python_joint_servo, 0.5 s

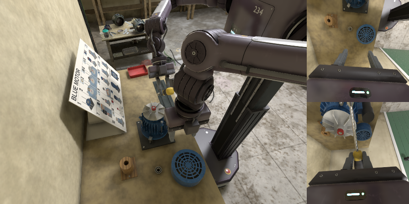R joints 71 52 -86 115 -46 8 59, 416 -5 315, -1 70 -71, -100 -1 0, 26. L joints 125 53 -123 116 -78 17 58, 436 249 382, 0 0 -100, -100 0 0, 60. Torso joints 912. Base. Camera 570 475 821, -13 -65 -75, -97 23 -3
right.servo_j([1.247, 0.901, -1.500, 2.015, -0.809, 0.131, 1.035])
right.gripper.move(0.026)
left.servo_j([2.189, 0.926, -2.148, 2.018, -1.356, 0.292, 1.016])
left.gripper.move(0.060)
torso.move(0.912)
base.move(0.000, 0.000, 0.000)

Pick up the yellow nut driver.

right.servo_j([1.245, 0.899, -1.495, 2.015, -0.806, 0.133, 1.047])
right.gripper.move(0.000)
left.servo_j([2.095, 0.999, -2.037, 2.069, -1.185, 0.364, 1.153])
